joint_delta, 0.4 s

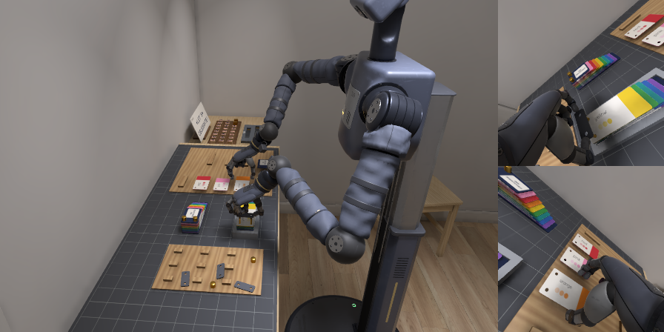R joints 72 57 -118 116 14 -55 98, 459 -246 58, 0 0 -100, 100 -4 0, 67, tips 15 5 124, 23 87 125, 6 88 126, -10 40 66, -21 39 59. L joints 17 25 -52 119 0 -86 54, 433 74 88, 0 1 -100, -100 4 0, 33, tips 16 -14 109, 16 -79 109, 6 -43 68, -10 -41 60, -22 -41 55. Torso joints 875. Base. Camera 390 1066 802, 3 -88 -47, -100 -3 0

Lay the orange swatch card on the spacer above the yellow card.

R498502500497498504500501t500501500i500500500m500500500r500500500l500500500 L500498499499499499501485t500497499i500504498m500500500r500500500l500500500 B500500500
